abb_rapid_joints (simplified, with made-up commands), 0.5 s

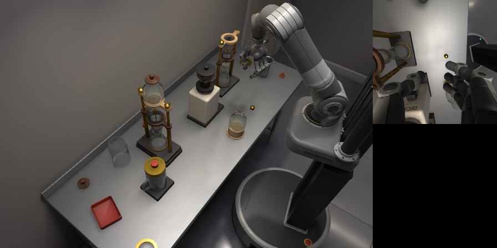R joints -20 38 -69 119 27 64 112, 429 -265 1035, 0 0 -100, -92 39 0, 45, tips 0 -35 176, 30 33 178, 0 33 178, -30 33 178. Torso joints 832. Base. Camera 238 1011 2064, 26 -59 -77, -91 -41 1
MoveAbsJ [-20.2,37.8,-69.2,119.2,27.2,64.2,111.9], v10, fine, tool0;
g_MoveTo 45.0;
Set_thumb [0.0,-35.3,175.5];
Set_index [30.3,33.4,177.9];
Set_middle [0.0,33.0,178.2];
Set_ring [-30.3,33.1,178.0];
Set_torso [832.1];
Set_base [0.0,0.0,0.0];

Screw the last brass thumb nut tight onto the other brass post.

MoveAbsJ [-6.7,35.7,-49.6,128.2,37.1,42.5,74.6], v300, fine, tool0;
g_MoveTo 44.7;
Set_thumb [0.0,-35.4,175.5];
Set_index [30.3,32.9,177.8];
Set_middle [0.0,33.1,178.1];
Set_ring [-30.3,33.2,178.0];
